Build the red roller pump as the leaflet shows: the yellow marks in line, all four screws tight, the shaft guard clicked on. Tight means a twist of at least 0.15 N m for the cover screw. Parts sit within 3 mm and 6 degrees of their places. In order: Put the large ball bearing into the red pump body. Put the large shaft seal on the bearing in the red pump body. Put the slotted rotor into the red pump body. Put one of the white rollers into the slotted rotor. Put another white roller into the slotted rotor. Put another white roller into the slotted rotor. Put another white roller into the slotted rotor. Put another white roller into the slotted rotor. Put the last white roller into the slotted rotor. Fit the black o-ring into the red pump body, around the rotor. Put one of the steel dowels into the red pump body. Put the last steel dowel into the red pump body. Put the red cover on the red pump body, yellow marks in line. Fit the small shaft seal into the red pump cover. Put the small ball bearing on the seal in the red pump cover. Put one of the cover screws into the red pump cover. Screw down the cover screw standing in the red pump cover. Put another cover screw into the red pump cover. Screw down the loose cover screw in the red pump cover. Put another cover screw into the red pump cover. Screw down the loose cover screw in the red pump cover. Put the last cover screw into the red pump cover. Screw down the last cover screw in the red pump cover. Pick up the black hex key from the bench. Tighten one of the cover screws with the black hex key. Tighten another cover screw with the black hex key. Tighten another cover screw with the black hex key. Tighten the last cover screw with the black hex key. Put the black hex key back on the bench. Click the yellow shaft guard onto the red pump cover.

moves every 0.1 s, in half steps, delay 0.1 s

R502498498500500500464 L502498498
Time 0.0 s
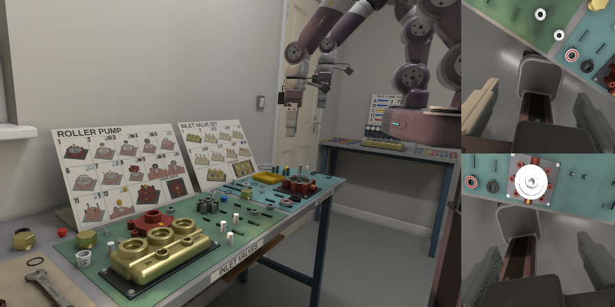C511 R591503531501600500527500596094e638398511 L547523462500600500527500596094e588414437

R497506491 L495498491500498500500
R489518482 L485498479500494500500
R475538465500498500500 L469500458500486500500
R462558447500496500500 L450500435500478500500
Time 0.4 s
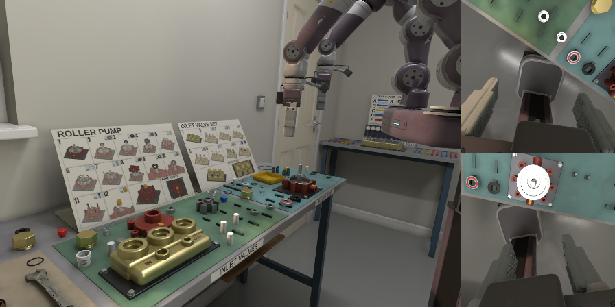C511 R589506529501600500527500596058e636399511 L545523459500600500524500597094e587414436

R452570435500494502500 L437498418500474500500
R449576429 L431498413500472502500
R447576428500496502500 L431498413500472502500
R449578429500494502500 L435498416500472502500
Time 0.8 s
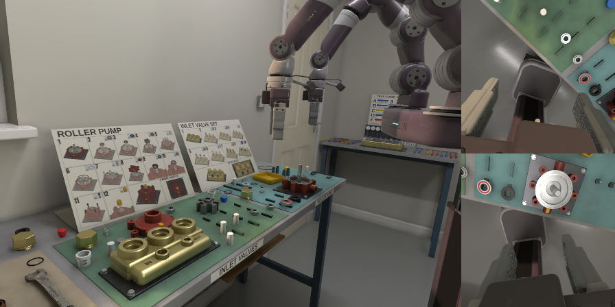C511 R580519518501600500524500597058e621406509 L533523446500600500508500600094e581417429

R449578430 L447498430498476502500
R449578430497496504500 L464498449498484502500
R449578432497494504500 L480498472498492502500
R451580433
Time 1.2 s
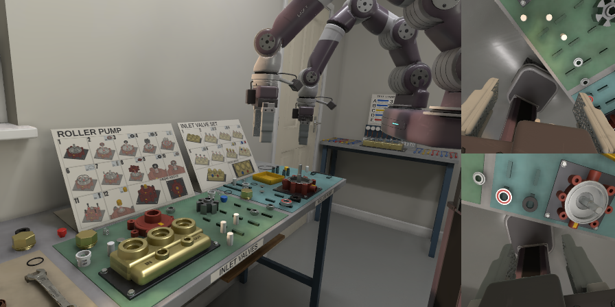C511 R568537501502600500521499598058e604418503 L521523430500600500491500600094e574420421

R454584437499494504500
R459590444499494504500 L504498501500500500500
R467596456498494502500
R477602468498496502500
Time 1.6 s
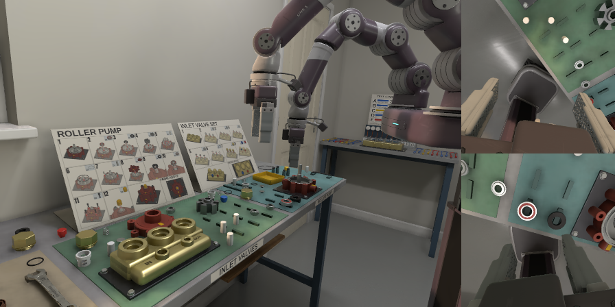C511 R558556489501600501517499599058e592435494 L520523430500600500490500600094e574421421

R487590482499496504500 L502498502
R497566493
R500536498
hold
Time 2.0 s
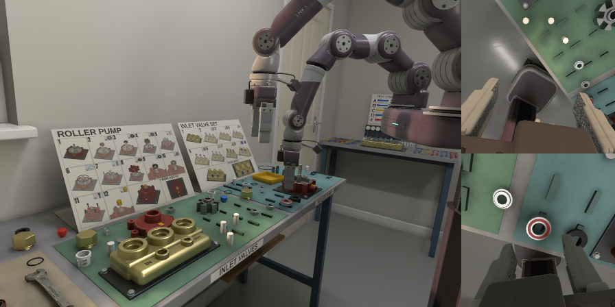C511 R555573486501600501515499599058e585451490 L520523430500600500490500600094e574421421

hold
R502498502
hold
hold
hold
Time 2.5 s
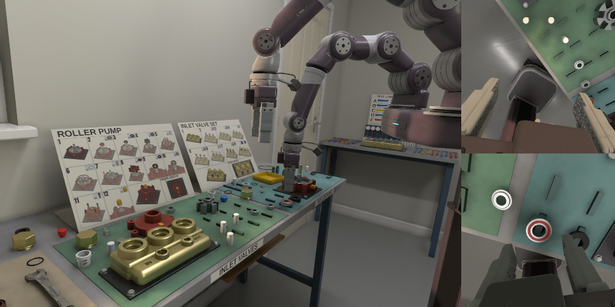C511 R555573486500600500515500599058e585453490 L520523430500600500490500600094e574421421

R504496501 L506496503
hold
hold
hold
R502512502
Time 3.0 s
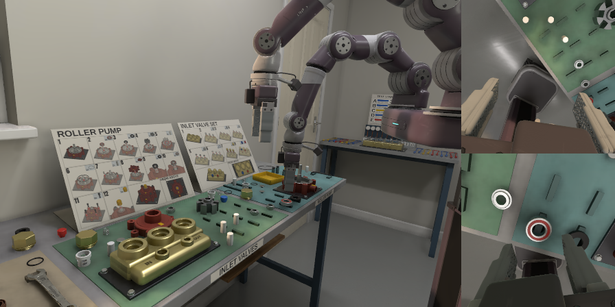C511 R556573486500600500514500599058e585452490 L521523430500600500490500600094e574421421

R502528502
R502546502498498500500
R502556502
R502550502
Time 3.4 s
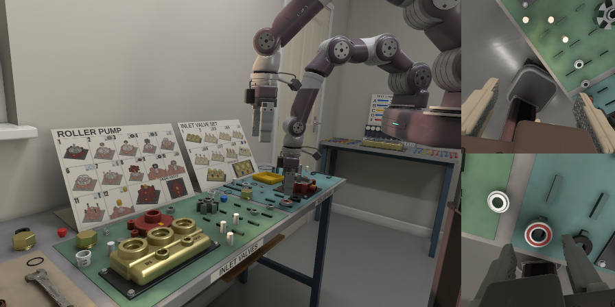C511 R555579486500600500514500599058e584458491 L521523430500600500490500600094e574421421

R502534502
R502514500
R504504501
hold
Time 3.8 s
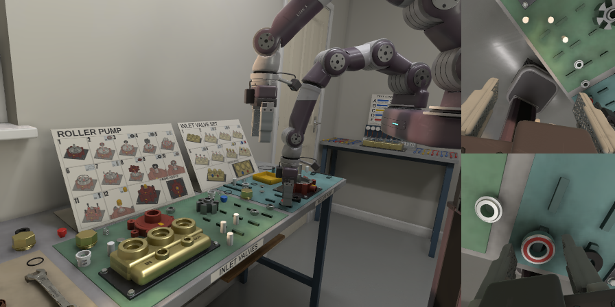C511 R555587486500600500514500599058e582465491 L521523430500600500490500600094e574421421

hold
R502498500500500500460
R502498500500500500460
R502498500500500500460
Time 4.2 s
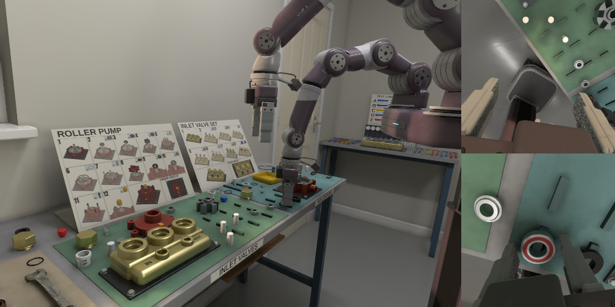C511 R556587486500600500514500599042e582465491 L521523430500600500490500600094e574421421

hold
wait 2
R502486502
R502470502
R502448500
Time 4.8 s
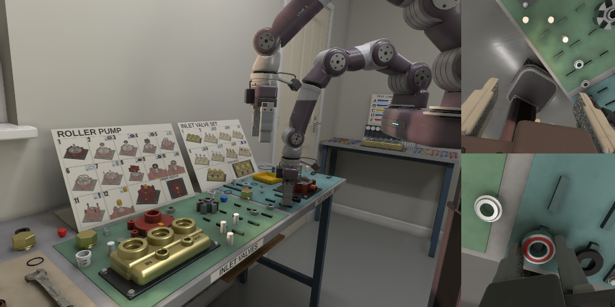C511 R556587486500600500514500599041e582464491 L521523430500600500490500600094e574421421

R502428500
R502412500
R502406500
R502410500
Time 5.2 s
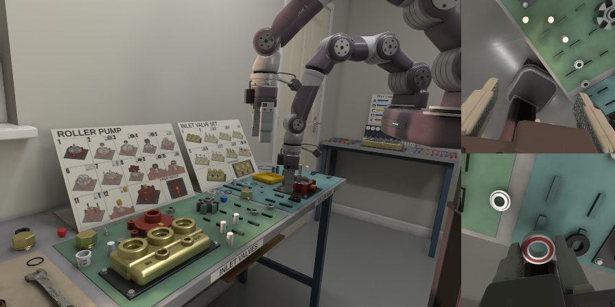C511 R555573486500600500514501599041e585452491 L521523430500600500490500600094e574421421

R502418500
R502438500
R504460503
R504480503
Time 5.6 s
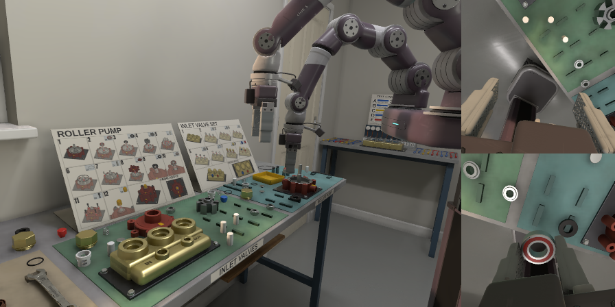C511 R555556486500600500514500599041e590438492 L521523430500600500490500600094e574421421

hold
R502498500
hold
hold
B502504500
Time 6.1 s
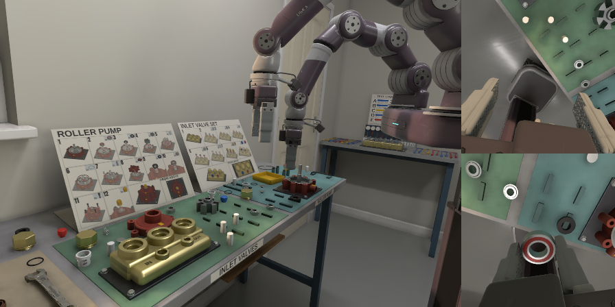C511 R555554486500600500514500599041e591437492 L521523430500600500490500600094e574421421

B507510500
L500498498 B512518500
B517526500
B521534500
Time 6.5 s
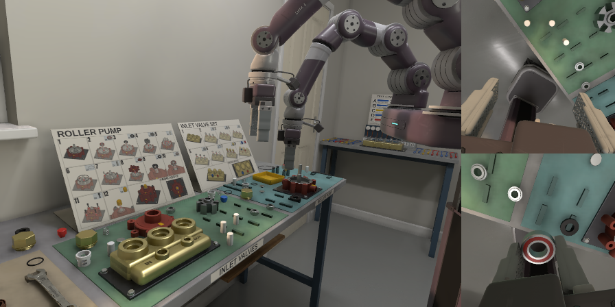C511 R553554484500600499514501599041e587437489 L518522428500600500490500600094e570421418

B526540500
B529545500
B532550499
B535555499
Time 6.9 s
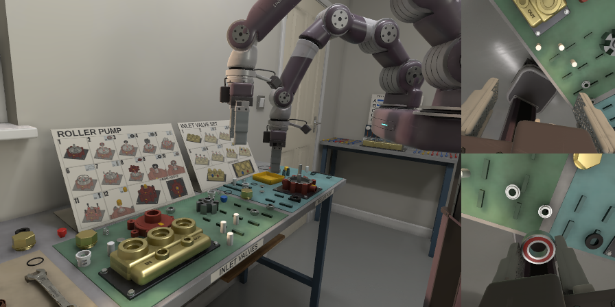C511 R538554471500600500514500599041e573437477 L503523415500600500490500600094e556421405

B537558500
B538560500
B539561500
B540562500
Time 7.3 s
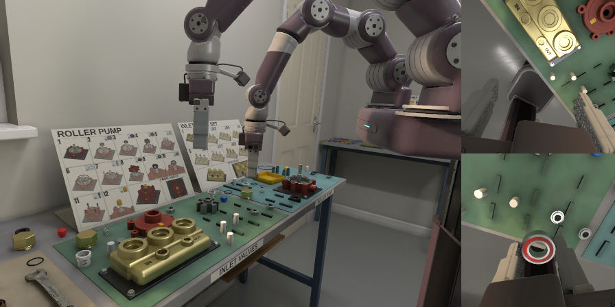C511 R517554452500600500514500599041e553437458 L482523396500600500491500600094e536421387

B539561500
B538559499
B536555499
B533551500
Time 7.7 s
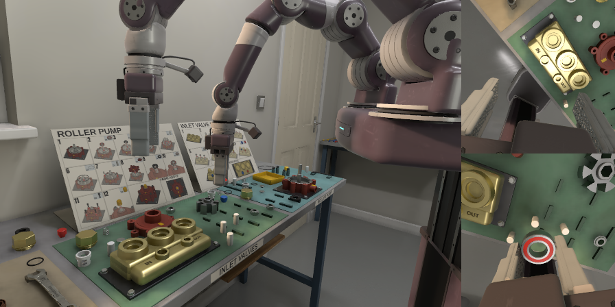C511 R494554432500600500514500599041e530437438 L459523376500600500491500600094e513421367

B530547500
B527542500
B523536500
B518528500
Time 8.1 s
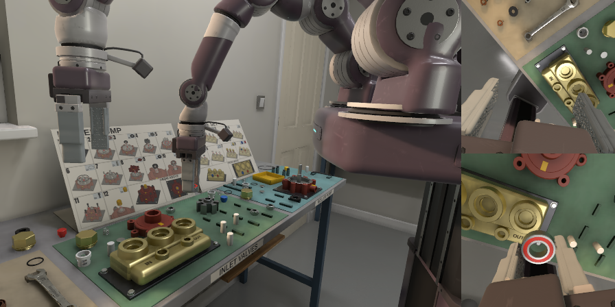C511 R478554418500600500514500599041e512436422 L443523362500600500491500600094e495420351

B513521500
B508513500
B504506500
hold
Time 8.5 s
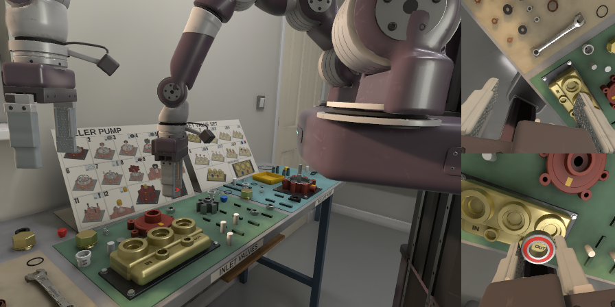C511 R468554409501600500514500599041e504436415 L433523353500600500491500600094e487420344

hold
hold
hold
hold
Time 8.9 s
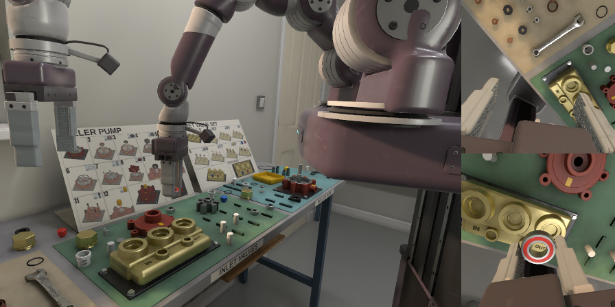C511 R468554409500600500514500599041e504436414 L433523353500600500491500600094e487420343

hold
hold
hold
R512498514
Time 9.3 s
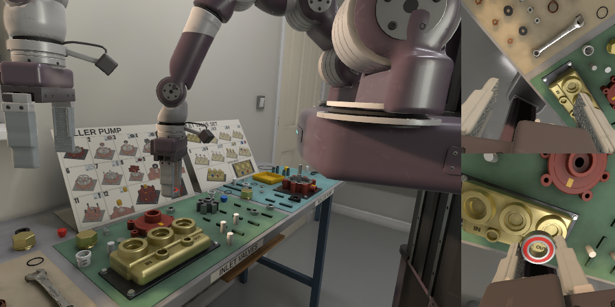C511 R468554409500600500514500599041e504437414 L433523353500600500491500600094e487421343

R521498530
R537498555500502500500
R550496575
R560498589
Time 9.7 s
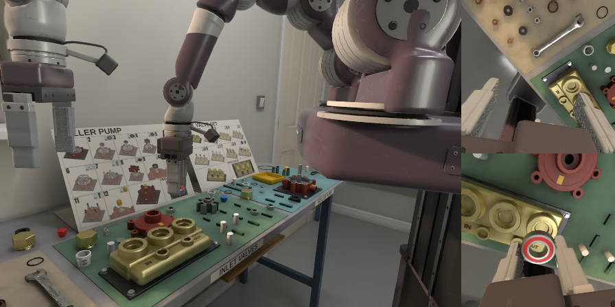C511 R472554414500600499514501599041e505435418 L433523353500600500491500600094e487421343

R563498594500502500500
R563498596
R563498596502502498500
R563498594502502498500
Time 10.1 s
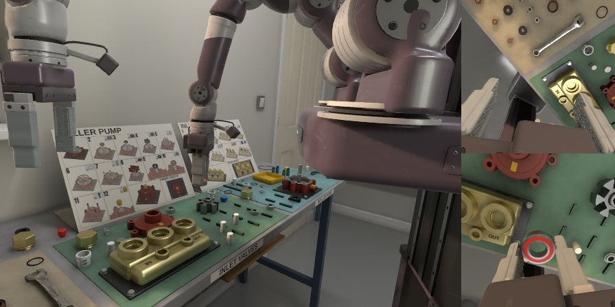C511 R484554433500600498515502599041e509431431 L433523353500600500491500600094e487421343

R561498594502502498500
R561496595502502498500
R561498597
R561498595502502500500
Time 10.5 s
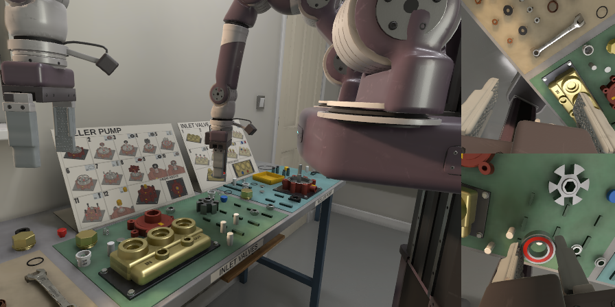C511 R497554452500600499517501599041e515429446 L433523353500600500491500600094e487421343

R563498594502504498500
R568496593
R572496587502502498500
R579498582
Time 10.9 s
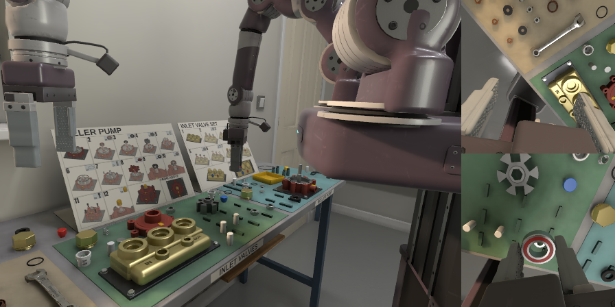C511 R510553472500600499519501598041e524429461 L433523353500600500491500600094e487421343

R584498577502502498500
R587498572
R590496570502502498500
R590496570
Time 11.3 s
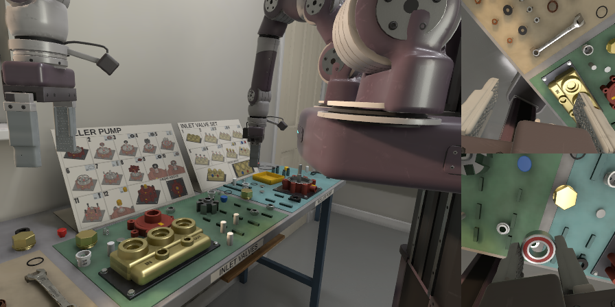C511 R526553488500600499519501598041e537428473 L433523353500600500491500600094e487421343

R588498570500502498500
R587498574500504498500
R585496575
R585496575
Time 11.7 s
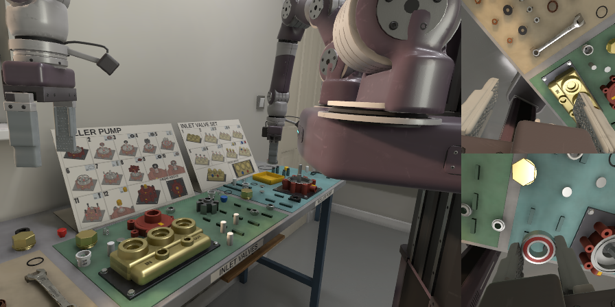C511 R542553500499600498521502598041e551430481 L433523353500600500491500600094e486421343

R585496575502502498500
R585496575
R583498575
R581500573500502498500
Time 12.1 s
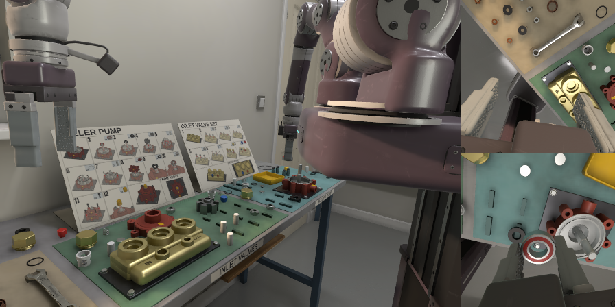C511 R559553516499600498522502597041e564433487 L433523353500600500491500600094e486421343

R574504565
R551516545502502498500
R527524521
R509516506
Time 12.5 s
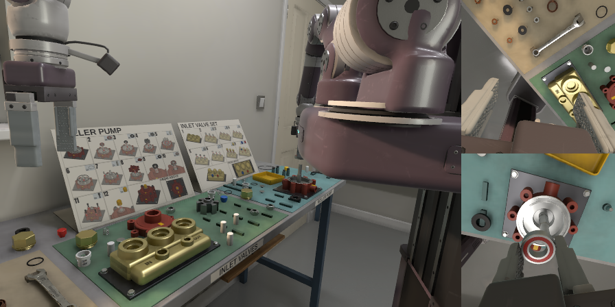C511 R575555531499600498524502597041e573439493 L433523353500600500491500600094e486421343

R502504500
hold
hold
hold
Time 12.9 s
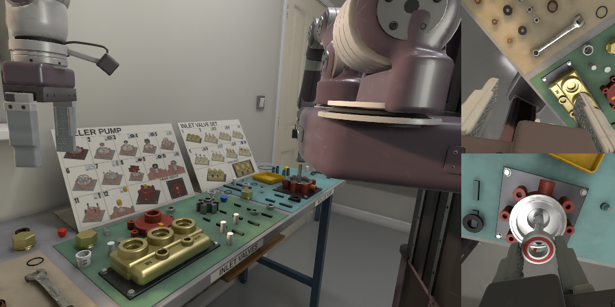C511 R576557532500600499524501597041e574442493 L433523353500600500491500600094e486421343

hold
R501496496
R501496494
hold
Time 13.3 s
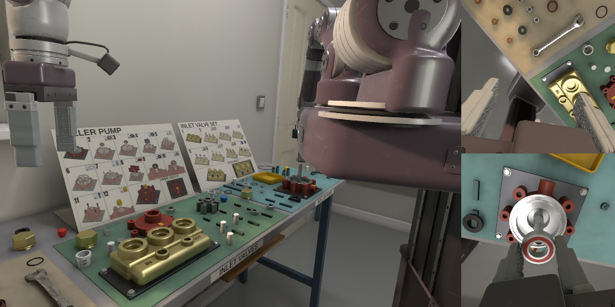C511 R576557532500600499524501597041e574442493 L433523353500600500491500600094e486421343

R501498496
hold
hold
R504508501
R506518503
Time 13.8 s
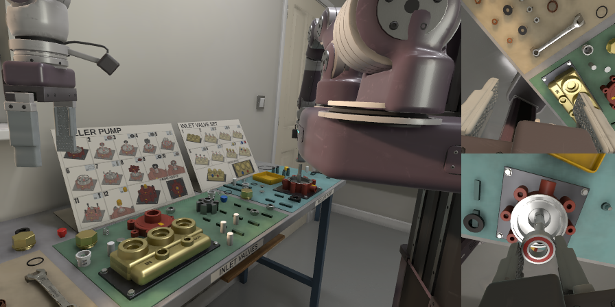C511 R576557531500600499524501597041e574441493 L433523353500600500491500600094e486421343

R504518503
R502514500
R501532496
R501554496
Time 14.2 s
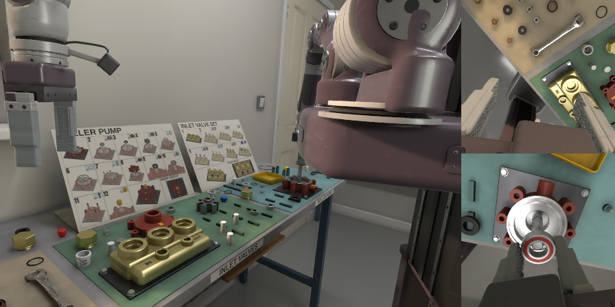C511 R577561532500600499524501597041e574445495 L433523353500600500491500600094e486421343

R502550498
R502536498
R503546496
R501564496
